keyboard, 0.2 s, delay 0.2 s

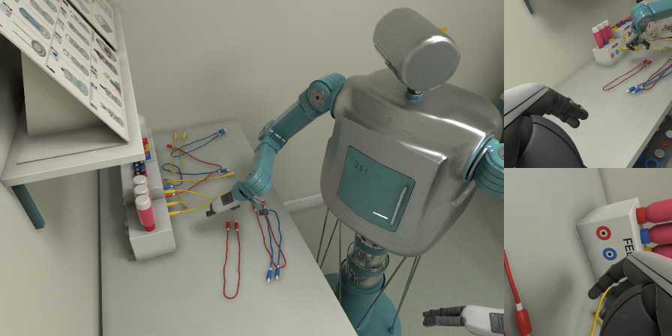R -103 901 855, -12 86 49, -95 4 -31, 44, tips 14 7 120, 15 89 123, 7 43 74. L 422 727 371, -9 92 37, 98 15 -13, 96, tips 15 12 123, 21 -106 124, 4 -106 125. Base. Camera 978, 0 64 77, 100 0 0

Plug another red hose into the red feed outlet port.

R> f10 w3 e3 j1 z3 thumb 1 -1 0
